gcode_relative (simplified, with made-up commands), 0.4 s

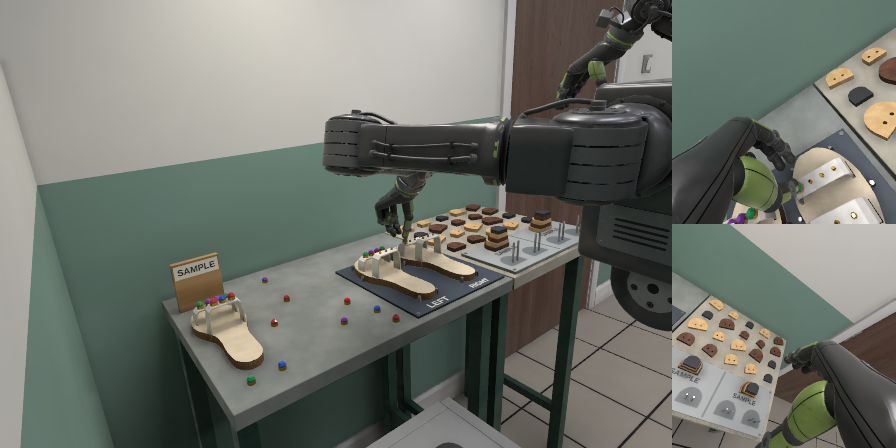R 393 -272 351, 0 0 -100, 100 0 0, 96, tips 15 -12 123, 21 106 124, 4 106 125, -13 107 122, -28 104 102. L 572 122 72, 1 -8 -100, -99 -15 0, 16, tips 15 -31 124, 24 -62 125, 6 -62 125, -10 -42 64, -22 -40 58. Camera -267 688 424, 86 -40 -30, -44 -90 -7

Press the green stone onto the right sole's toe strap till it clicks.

T1 G91 G1 X-0.6 Y-0.1 Z0.2
T2 G91 G1 X-1.2 Y0.0 Z-5.1 A0.0 B0.0 C0.0 S16.3
T2 M100 (ring) 0.0 1.0 0.6
T2 M100 (little) -0.5 1.0 0.8
